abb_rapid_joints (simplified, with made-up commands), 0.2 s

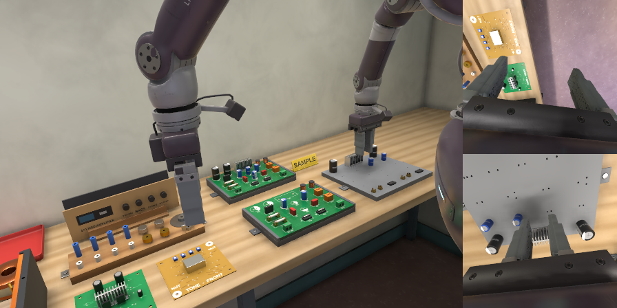R joints 52 31 49 72 2 29 -18, 312 -501 70, 0 2 -100, 57 82 2, 27. L joints -1 38 -4 101 0 46 37, 494 178 235, 0 0 -100, -59 81 0, 94. Torso joints 756. Base. Camera 205 538 482, 47 -81 -36, -88 -46 -11
T_ROB_R: MoveAbsJ [51.5,30.5,48.8,72.4,1.7,28.6,-18.5], v10, fine, tool0;
T_ROB_R: g_MoveTo 27.4;
T_ROB_L: MoveAbsJ [-1.3,37.9,-4.2,100.5,0.2,45.9,37.0], v10, fine, tool0;
T_ROB_L: g_MoveTo 94.0;
Set_torso [755.9];
Set_base [0.0,0.0,0.0];

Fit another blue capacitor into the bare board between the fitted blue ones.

T_ROB_R: MoveAbsJ [55.9,35.2,46.7,68.2,0.6,30.3,-21.9], v200, fine, tool0;
T_ROB_L: MoveAbsJ [-1.3,38.0,-4.2,100.4,0.2,45.9,37.0], v10, fine, tool0;
Set_base [0.1,0.0,0.0];
